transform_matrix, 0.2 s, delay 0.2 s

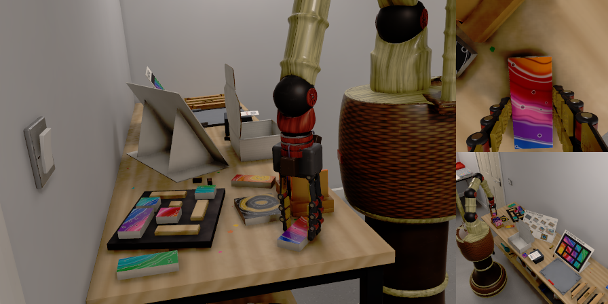R 366 408 869, 0 -1 -100, -85 52 0, 49. Base. Camera 451 1271 1307, 6 -95 -29, -100 -4 -8
matrix: -0.522 -0.853 -0.004 0.366 -0.853 0.522 -0.006 0.408 0.007 0.001 -1.000 0.869; gripper: 0.049
base: 0.000 0.000 0.000

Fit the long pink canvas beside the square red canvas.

matrix: -0.529 -0.848 -0.005 0.367 -0.848 0.529 -0.007 0.408 0.008 0.001 -1.000 0.884; gripper: 0.040
